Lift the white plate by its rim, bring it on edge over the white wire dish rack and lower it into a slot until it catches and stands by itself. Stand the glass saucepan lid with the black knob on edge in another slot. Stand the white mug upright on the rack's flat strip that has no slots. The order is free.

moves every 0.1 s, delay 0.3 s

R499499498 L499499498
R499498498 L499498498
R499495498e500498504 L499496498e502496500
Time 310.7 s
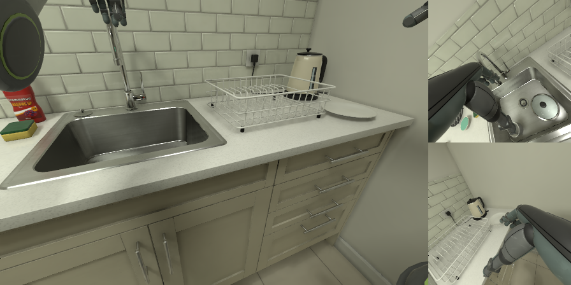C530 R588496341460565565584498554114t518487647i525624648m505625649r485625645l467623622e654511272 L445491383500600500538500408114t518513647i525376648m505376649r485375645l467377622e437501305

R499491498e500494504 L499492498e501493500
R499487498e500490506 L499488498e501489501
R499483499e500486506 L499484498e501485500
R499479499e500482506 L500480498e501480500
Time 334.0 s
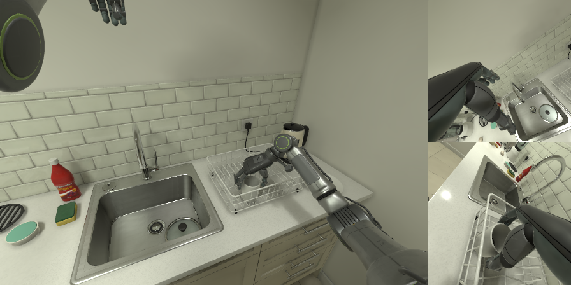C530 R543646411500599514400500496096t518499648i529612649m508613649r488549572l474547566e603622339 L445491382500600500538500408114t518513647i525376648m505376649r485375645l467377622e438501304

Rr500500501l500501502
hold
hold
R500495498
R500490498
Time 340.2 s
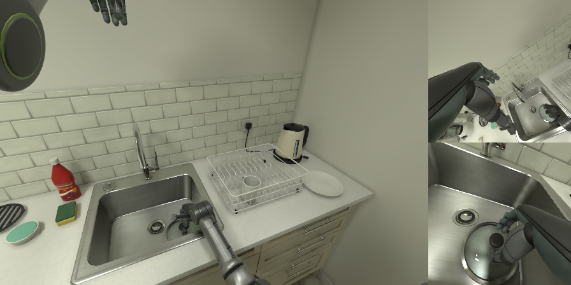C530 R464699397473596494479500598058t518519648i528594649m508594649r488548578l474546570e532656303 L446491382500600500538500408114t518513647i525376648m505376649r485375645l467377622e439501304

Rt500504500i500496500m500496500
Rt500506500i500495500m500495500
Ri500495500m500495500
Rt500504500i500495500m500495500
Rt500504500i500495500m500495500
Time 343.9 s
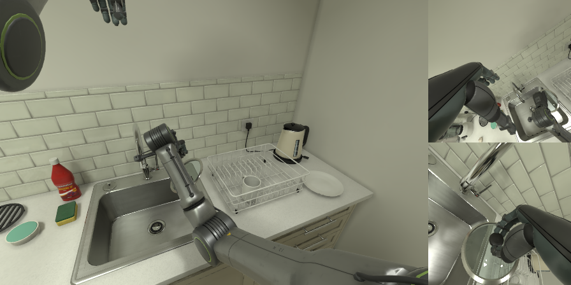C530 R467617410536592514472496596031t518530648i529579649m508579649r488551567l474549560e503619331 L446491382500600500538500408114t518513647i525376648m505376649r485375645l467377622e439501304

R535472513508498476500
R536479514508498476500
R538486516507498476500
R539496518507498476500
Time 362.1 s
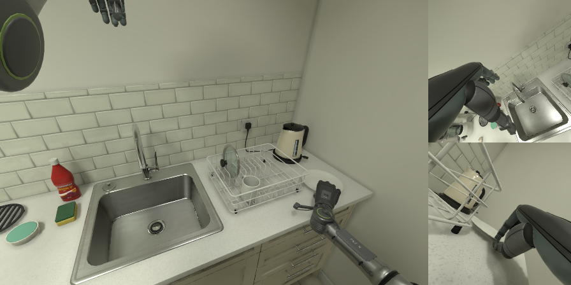C530 R631666422541565565535424554000t518544646i521558647m508552585r488548576l475547569e627642290 L445491383500600500538500408114t518513647i525376648m505376649r485375645l467377622e437501305

R502475502496500502500m500500496r500501497l500500497
R503466504494500504500m500500496r500501497l500500497
R504457506491500505500
R505453508488500507500m500500497r499501497l500501498
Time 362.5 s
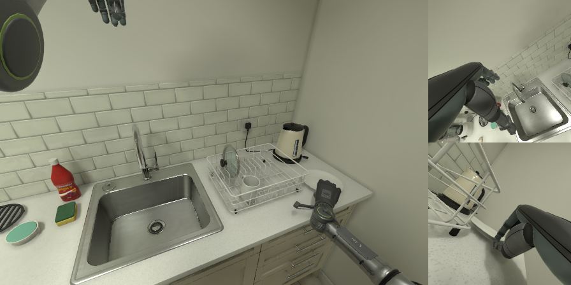C530 R632663422541565564535424555000t518545646i521558647m508552581r489548572l475548565e629640291 L445491382500600500538500408114t518513647i525376648m505376649r485375645l467377622e437501305

R506451509485500509500
R507451511483500511500t504528488m500501498r499501498l500501498
R508452513482499512500
R509455515481499512500m500501499r500502499l500501499
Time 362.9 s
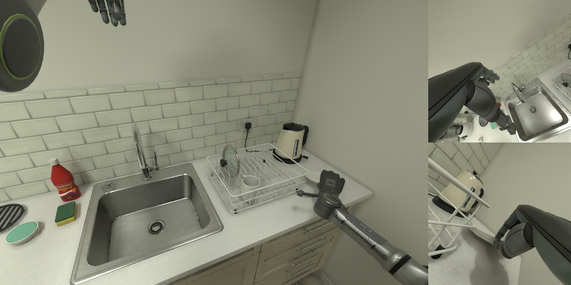C530 R633651424536574557540433562000t518545646i521559647m508552576r488549568l475548562e638627298 L445491382500600500538500408114t518513647i525376648m505376649r485375645l467377622e437501305

R510458516481500512500
R511461517480500512500
R512464518480500513500
R511466518482500513500
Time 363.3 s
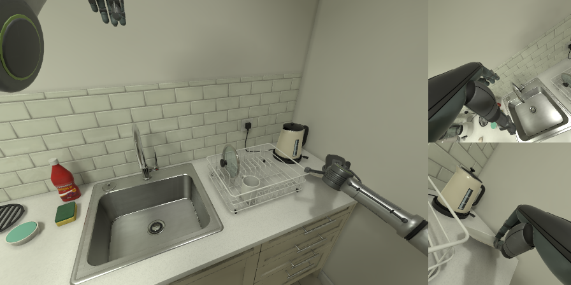C530 R636638429525588540547453574000t518546646i520559647m508554575r488550567l474549561e645607309 L445491382500600500538500408114t518513647i525376648m505376649r485375645l467377622e437501304

R509466517484501513500
R503462515488502513500
R496457512492503512500i506471484
R487451509497505511500
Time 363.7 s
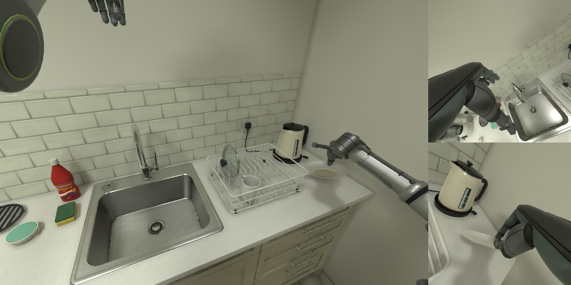C530 R639628434512597519553478582000t517546646i520559647m508554575r488551567l474550560e643594321 L445491382500600500538500408114t518513647i525376648m505376649r485375645l467377622e437501304

R478448507501507511500
R470448507504509511500
R465450508505509511500
R461453509504509511500
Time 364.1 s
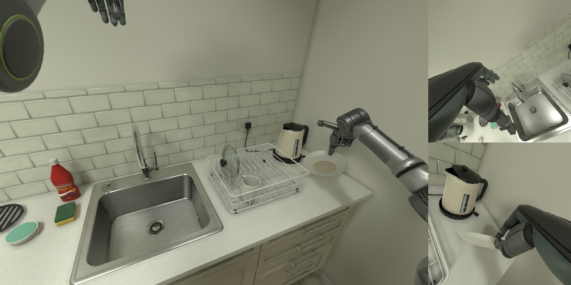C530 R637615438499600509558493581000t517547646i520560648m508554575r488551567l474550560e638586330 L445491382500600500538500408114t518513647i525376648m505376649r485375645l467377622e437501304

R458455509504509511500t506526488
R455458508504509511500
R452462506504510512500
R449468505504510512500
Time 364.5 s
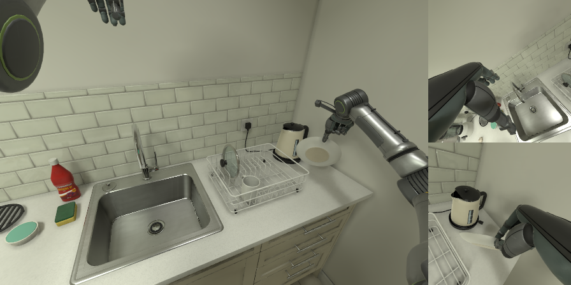C530 R625599442487598514567498575000t517547646i520560648m508554575r488551567l474550560e632582338 L445491382500600500538500408114t518513647i525376648m505376649r485375645l467377622e437501304

R447473504504510512500
R444481504504509511500
R442488503504509511500
R441496503504509511500t507526489
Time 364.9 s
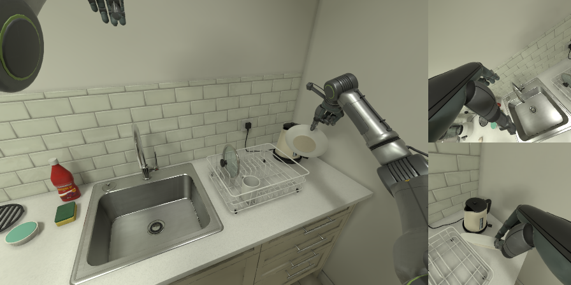C530 R609588445476595521575504566000t517547646i520560648m508554575r488551567l474550560e623580345 L445491382500600500538500408114t518513647i525376648m505376649r485375645l467377622e437501304

R441502504504508510500
R441508504503507509500
R441512505503506508500
R444514505502506507500
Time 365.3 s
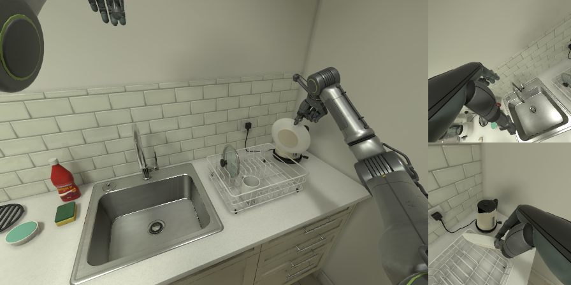C530 R590585447467590528580511558000t517547646i520560648m508554575r488551567l474550560e612585352 L445491382500600500538500408114t518513647i525376648m505376649r485375645l467377622e437501304

R450515505502505506500
R459513504502504505500
R470509503
R481505501
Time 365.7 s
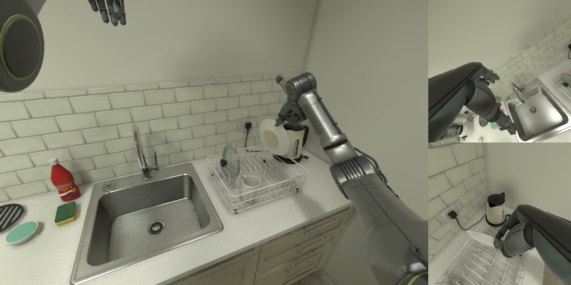C530 R571589449462586533583517553000t518547646i520560648m508554575r488551567l474550560e598592356 L445491382500600500538500408114t518513647i525376648m505376649r485375645l467377622e437501304

hold
hold
hold
hold
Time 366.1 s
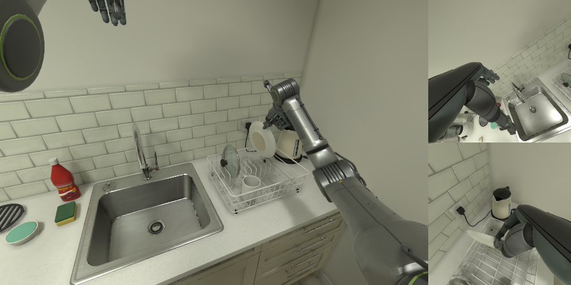C530 R562593451460585535584519551000t518547646i520560648m508554575r488551567l474550560e592595357 L445491382500600500538500408114t518513647i525376648m505376649r485375645l467377622e438501304

hold
hold
R499497497
hold
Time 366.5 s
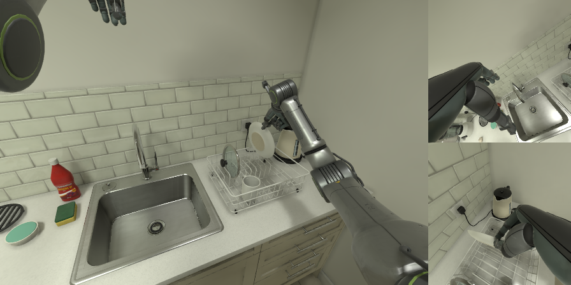C530 R561593451460585535584519551000t518547646i520560648m508554575r488551567l474550560e591595357 L445491382500600500538500407114t518513647i525376648m505376649r485375645l467377622e437501304

hold
hold
R500499497500502502500
R500500496500505504500
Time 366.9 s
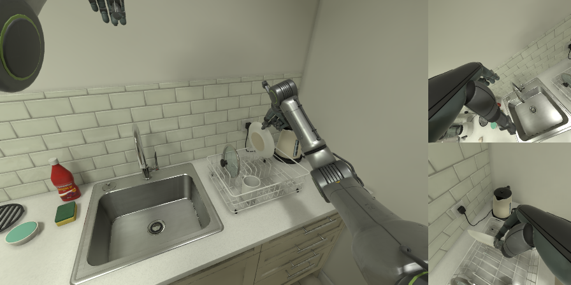C530 R561593451460585535584519551000t518547646i520560648m508554575r488551567l474550560e592595357 L445491382500600500538500408114t518513647i525376648m505376649r485375645l467377622e437501304

R500504495499507506500
R500507494499508506500
R500512494499507505500
R500515495499505504500
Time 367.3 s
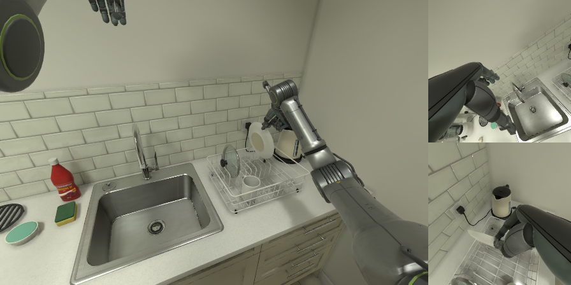C530 R561594450458583536585522547000t518547646i520560648m508554575r488551567l474550560e592596357 L445491382500600500538500408114t518513647i525376648m505376649r485375645l467377622e437501304

R501518497
R502520499499501502500
R505524500499500502500
R507525501499500503500
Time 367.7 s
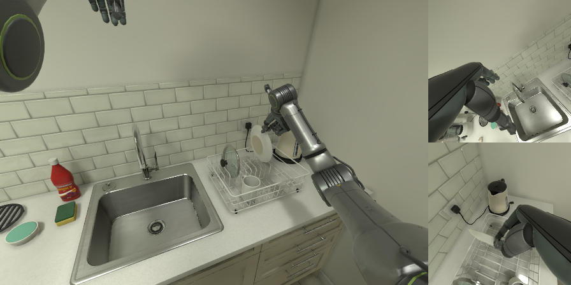C530 R561599449457582537587527541000t518547646i520560648m508554575r488551567l474550560e592599356 L445491382500600500538500408114t518513647i525376648m505376649r485375645l467377622e437501304

R508526501
R508525501500500503500
R506523500500500503500
R505522500
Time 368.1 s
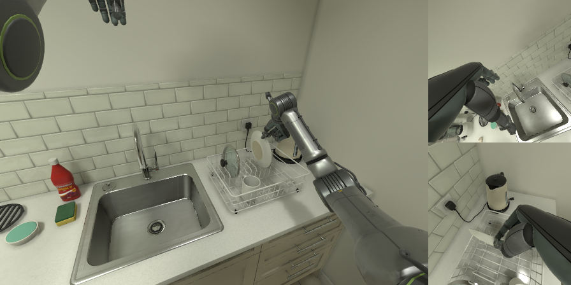C530 R563608450455582536586530540000t518547646i520560648m508554575r488551567l474550560e595603353 L445491382500600500538500408114t518513647i525376648m505376649r485375645l467377622e438501304

R502518499
R501516498
R499511498500500500500
R499507498
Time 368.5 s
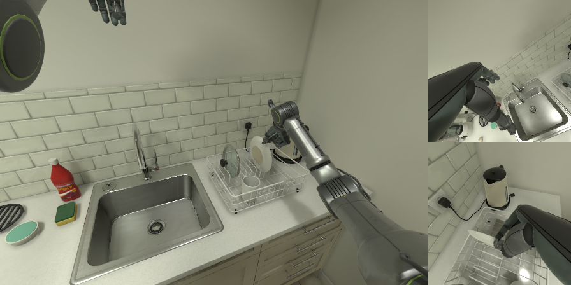C530 R565616451452581535585533540000t518547646i520560648m508554575r488551567l474550560e597606351 L445491382500600500538500408114t518513647i525376648m505376649r485375645l467377622e437501304

hold
Rt507525489i507470483
hold
L499500498
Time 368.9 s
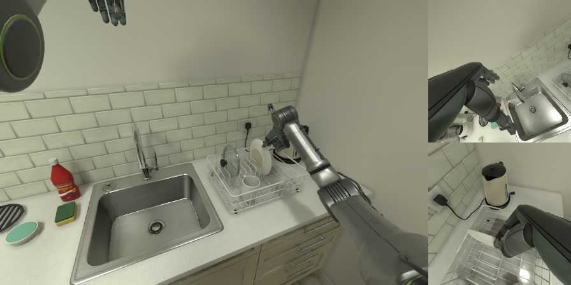C530 R565619451452580535585533540000t518547646i520560648m508554575r488551567l474550560e597607350 L445491382500600500538500408114t518513647i525376648m505376649r485375645l467377622e437501304

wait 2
R498502498t503513495i503484492
Rt500501500i500499500
Rt500499500i500501500
hold
R498502499t500499500i500500499
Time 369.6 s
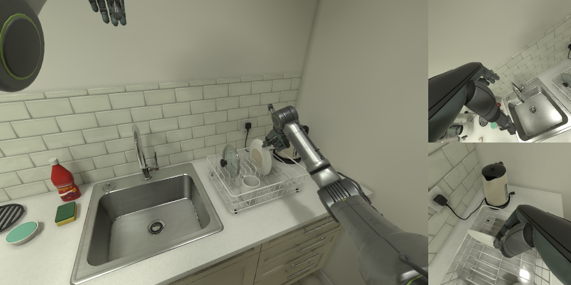C530 R565619451452580535585533540000t518546646i520560648m508554575r488551567l474550560e597608351 L445491382500600500538500408114t518513647i525376648m505376649r485375645l467377622e437501304

Rt500499500
Rt500495500i499505500m500500501r500500501l500500501
Rt500489501i498514501m500501504r500498505l500499502
Rt500485501i498518501m500498508r500499504l501498506 L499500496
